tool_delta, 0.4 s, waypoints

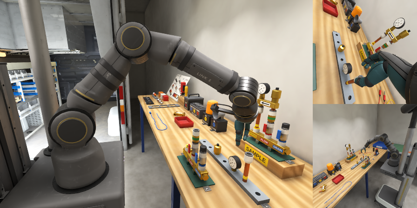R 292 271 502, 0 100 0, 67 0 74, 39, tips 13 13 104, 20 65 106, 5 66 105. Base. Camera 447, 0 27 96, 100 1 0

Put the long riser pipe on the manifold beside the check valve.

R468509526500500502501t500499500i500500500m500500500 B500500500
